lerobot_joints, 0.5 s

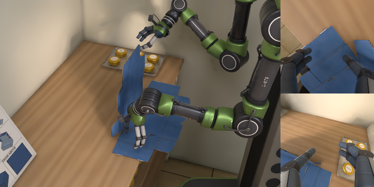R joints 40 -10 131 56 -105 51, 463 -351 242, 75 -7 -66, 2 -99 13, 60, tips 0 -39 145, 12 38 146, -12 38 147. L joints -12 -2 101 27 -68 124, 500 95 51, 12 7 -99, 47 -88 -1, 80, tips 0 49 146, 12 -48 147, -12 -48 146. Torso joints 690. Base. Camera 524 1234 1094, -3 -81 -59, -100 2 4
{"right_j1.pos": 40.2, "right_j2.pos": -10.1, "right_j3.pos": 131.1, "right_j4.pos": 56.4, "right_j5.pos": -105.2, "right_j6.pos": 51.1, "right_grip.pos": 47, "right_thumb_x.pos": 0.0, "right_thumb_y.pos": -39.1, "right_thumb_z.pos": 145.5, "right_index_x.pos": 11.5, "right_index_y.pos": 37.7, "right_index_z.pos": 146.5, "right_middle_x.pos": -11.5, "right_middle_y.pos": 37.9, "right_middle_z.pos": 146.5, "left_j1.pos": -12.3, "left_j2.pos": -2.2, "left_j3.pos": 101.3, "left_j4.pos": 26.5, "left_j5.pos": -68.3, "left_j6.pos": 124.4, "left_grip.pos": 63, "left_thumb_x.pos": 0.0, "left_thumb_y.pos": 48.8, "left_thumb_z.pos": 145.6, "left_index_x.pos": 11.5, "left_index_y.pos": -48.2, "left_index_z.pos": 146.8, "left_middle_x.pos": -11.5, "left_middle_y.pos": -47.9, "left_middle_z.pos": 146.2, "t1.pos": 689.8, "forward.pos": 0.0, "left.pos": 0.0, "turn_left.pos": 0.0}

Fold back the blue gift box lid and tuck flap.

{"right_j1.pos": 18.1, "right_j2.pos": -20.2, "right_j3.pos": 134.6, "right_j4.pos": 21.8, "right_j5.pos": -104.2, "right_j6.pos": 48.3, "right_grip.pos": 48, "right_thumb_x.pos": 0.0, "right_thumb_y.pos": -38.7, "right_thumb_z.pos": 145.3, "right_index_x.pos": 11.5, "right_index_y.pos": 37.5, "right_index_z.pos": 146.6, "right_middle_x.pos": -11.5, "right_middle_y.pos": 38.7, "right_middle_z.pos": 146.7, "left_j1.pos": -21.7, "left_j2.pos": -7.3, "left_j3.pos": 103.9, "left_j4.pos": 33.2, "left_j5.pos": -66.3, "left_j6.pos": 93.9, "left_grip.pos": 63, "left_thumb_x.pos": 0.0, "left_thumb_y.pos": 48.2, "left_thumb_z.pos": 145.7, "left_index_x.pos": 11.5, "left_index_y.pos": -48.3, "left_index_z.pos": 147.0, "left_middle_x.pos": -11.5, "left_middle_y.pos": -47.1, "left_middle_z.pos": 147.1, "t1.pos": 689.9, "forward.pos": 0.2, "left.pos": 0.2, "turn_left.pos": 0.0}
